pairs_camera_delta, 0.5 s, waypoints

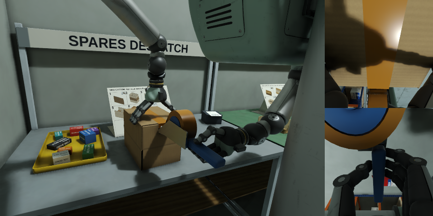R 105 113 515, -91 10 -41, -7 93 37, 16, tips 0 -18 145, 23 17 147, 0 15 146, -23 14 146. L -29 53 762, -3 96 26, 91 -9 42, 126, tips 0 102 125, 23 -101 130, 0 -101 130, -23 -100 130. Base. Camera 1247, 3 -97 -25

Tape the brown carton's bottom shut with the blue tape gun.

R: position x=-1 y=+25 z=+8 rotation rx=+0.7 ry=+0.2 rz=+0.4 grip=-15 thumb thumb_x=+0 thumb_y=+28 thumb_z=-14 index index_x=+0 index_y=-22 index_z=-10 middle middle_x=+0 middle_y=-18 middle_z=-8 ring ring_x=+0 ring_y=-11 ring_z=-4 | L: position x=+0 y=+2 z=-1 rotation rx=-0.2 ry=-0.3 rz=+0.0 thumb thumb_x=+0 thumb_y=-4 thumb_z=+3 index index_x=+0 index_y=+4 index_z=+3 middle middle_x=+0 middle_y=+2 middle_z=+2 ring ring_x=+0 ring_y=+2 ring_z=+1 | base forward=+0 left=+0 turn_left=+0.0
